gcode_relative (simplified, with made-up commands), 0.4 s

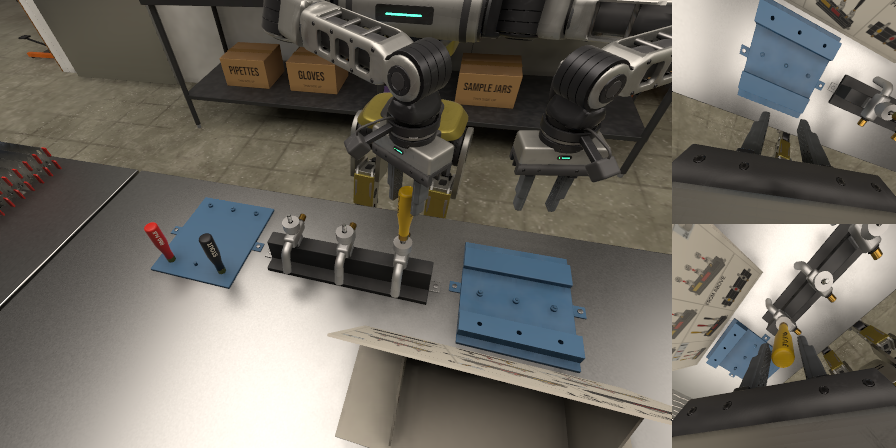R 469 122 1084, 0 0 -100, -47 -88 0, 38. L 378 313 1057, 1 0 -100, 29 -96 0, 40. Base. Camera 896 223 1498, -60 -33 -73, -40 91 -8

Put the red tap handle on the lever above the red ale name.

T1 G91 G1 X0.8 Y-1.0 Z27.7
